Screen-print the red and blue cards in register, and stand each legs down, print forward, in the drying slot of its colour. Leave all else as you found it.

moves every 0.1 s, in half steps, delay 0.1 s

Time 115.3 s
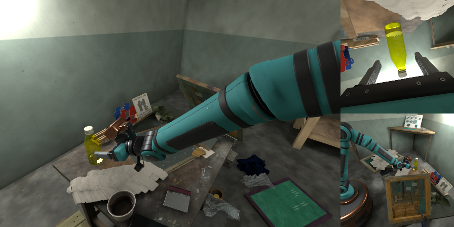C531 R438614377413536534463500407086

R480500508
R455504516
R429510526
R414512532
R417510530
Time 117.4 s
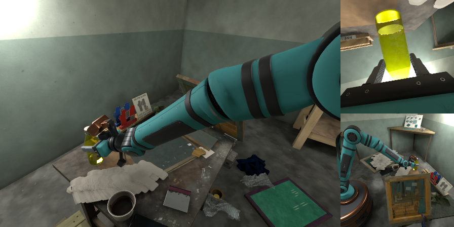C531 R420616384413536534464500407056

R502496499500500500494
hold
R503496501500500500494
R510486515
R519476533500500500494
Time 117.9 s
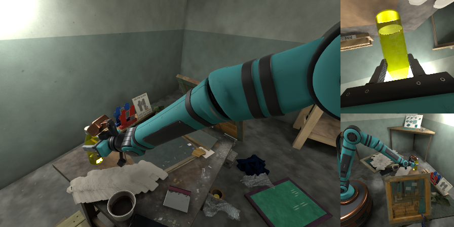C531 R420616384413536534464500407051

R536476565
R547484587
R543502578
R530516555501500502494
R516518526
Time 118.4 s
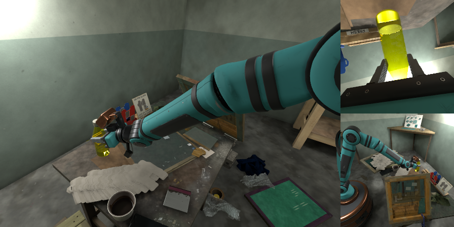C531 R427615397413536534464500407049

hold
hold
R502498499500500500504
hold
hold
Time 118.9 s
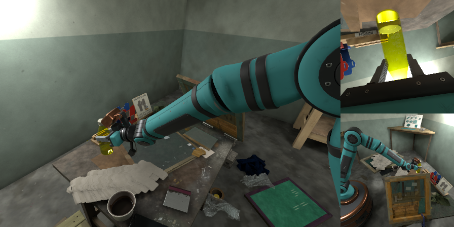C531 R428616398413535534464500407048

R502500499500500500537
hold
hold
hold
R503496497
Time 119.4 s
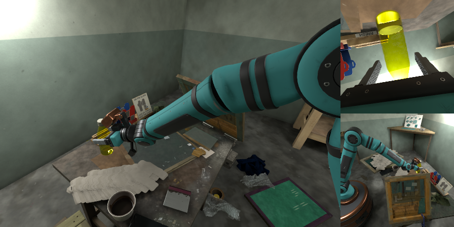C531 R428617398413536534464500407085

R518492491
R537488484
R567480474
R590472465500500500525
R603458460
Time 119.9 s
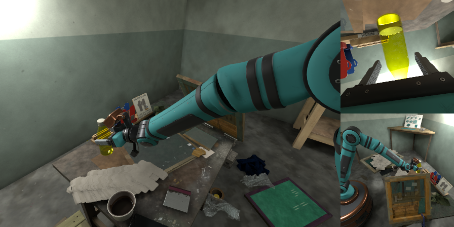C531 R435615395413535534464500407089

R601446461
R581444466
R560448477
R535466486
R519480493
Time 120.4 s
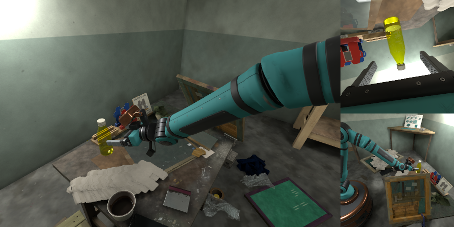C531 R449606390413535534464500407110

hold
hold
hold
R501496497
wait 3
R501496497
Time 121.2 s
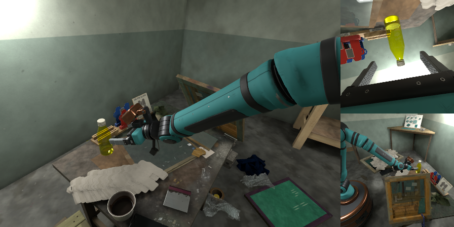C531 R450605389413536534464500407110

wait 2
R499496498 E492494
E471479
E447462
E434453
E444460
hold
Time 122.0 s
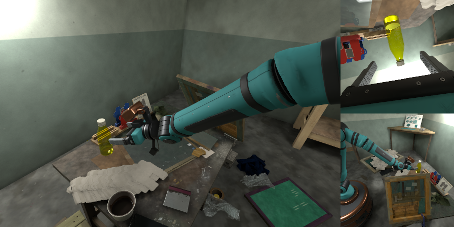C531 R450605389413536534464500407110

hold
hold
hold
hold
hold
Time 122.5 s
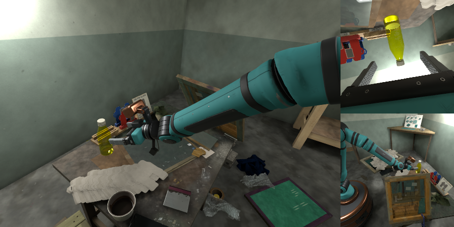C531 R450605389413536534464500407110

hold
hold
hold
hold
hold
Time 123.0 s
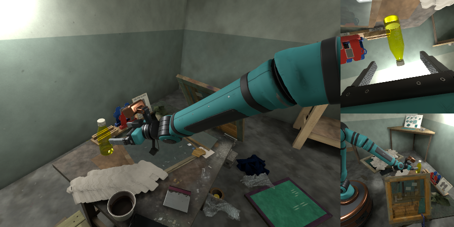C531 R450605389413536534464500407110

done
